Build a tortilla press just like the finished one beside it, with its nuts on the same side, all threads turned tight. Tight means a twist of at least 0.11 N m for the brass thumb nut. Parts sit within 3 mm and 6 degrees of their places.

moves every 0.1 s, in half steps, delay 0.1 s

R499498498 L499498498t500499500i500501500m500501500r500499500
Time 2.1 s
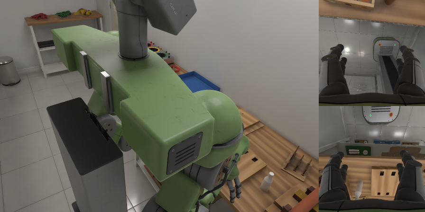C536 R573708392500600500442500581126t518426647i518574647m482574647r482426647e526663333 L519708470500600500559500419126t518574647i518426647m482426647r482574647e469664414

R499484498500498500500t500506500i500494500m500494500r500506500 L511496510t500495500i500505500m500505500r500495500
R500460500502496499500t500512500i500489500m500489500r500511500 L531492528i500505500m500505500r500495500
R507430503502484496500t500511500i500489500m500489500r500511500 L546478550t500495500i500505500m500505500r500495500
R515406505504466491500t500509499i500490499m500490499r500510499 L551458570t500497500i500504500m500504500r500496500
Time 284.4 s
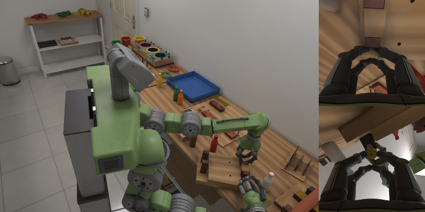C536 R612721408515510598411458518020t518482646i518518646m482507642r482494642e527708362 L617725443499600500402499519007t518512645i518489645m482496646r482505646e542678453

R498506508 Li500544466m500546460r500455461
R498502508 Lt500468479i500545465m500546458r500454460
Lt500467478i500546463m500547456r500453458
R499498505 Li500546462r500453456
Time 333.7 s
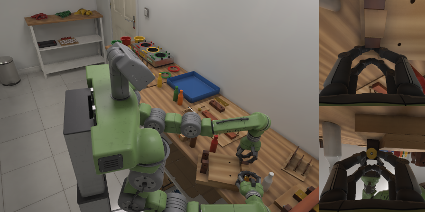C536 R611722413520534592402501521020t518481646i518518646m482506643r482494643e521712366 L617725443499600500402499518006t518511644i518489645m482496646r482505645e543679453

R515502498517500583500t500513496i500481493
R518504499521500602500
R515508498520500600500t500508497i500488496m500494497r500506497
R509504499513500569500t500502499i500496499m500498499r500502499
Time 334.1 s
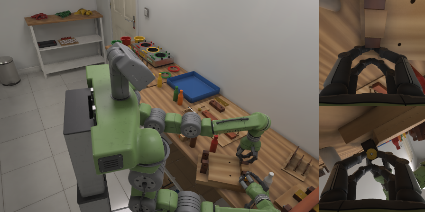C536 R614723413500528596421441516020t518482646i518518646m482506643r482494643e537704363 L617725443499600500402499518006t518511644i518489645m482496646r482505645e543679453

R500500500505500527500t500499500i500500499m500501500r500499500
R489494502492500467500t500498500i500501500m500501500r500499500e479506503 Le503500501
R481490504482500420500t500498500i500501500m500502500r500498500e442528511 Le503492501
R478490506479500398500t500497500i500502500m500502500r500498500e422540514
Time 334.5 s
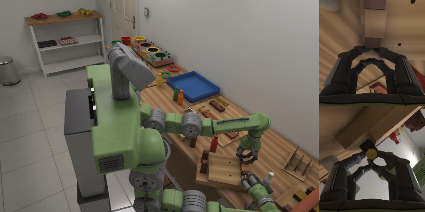C536 R613723413504531595413454518025t518479646i518520646m482507644r482492644e534705364 L617725443498600500402498518006t518511644i518489645m482496646r482505645e542679453

R478492506480500400500t501500500i500500501m500505502r500495502 Lt500462472i500552449
R484494505486500429500t500506499i500493498m500499500r500501500
R492496502492500463500t500512497i500484495m500491497r500509497
Rt500499500i500501500m500505502r500495502
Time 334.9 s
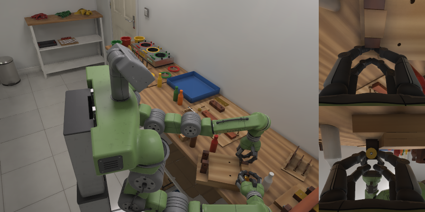C536 R611722413522535591402507521021t518481646i518519646m482507644r482492644e521712366 L617725443499600500402499518006t518511644i518489645m482496646r482505645e543679453

R498500501501500506500t500502499i500493498m500499500r500501500
R506502499511500545500t500507497i500486495m500493497r500507497
R513502499520500584500t500513495i500480492m500484492r500516492
R518506499521500602500i500482493m500487494r500513494
